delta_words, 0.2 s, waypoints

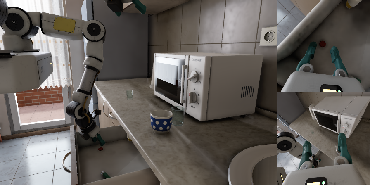R -26 -114 611, 39 39 83, 91 1 -42, 72. L -185 405 742, 29 88 37, 78 0 -62, 38. Camera 1178, 0 24 97, 100 1 0

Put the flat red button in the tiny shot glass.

R right 0 tipaway 0 L right 3 down 13 away 3
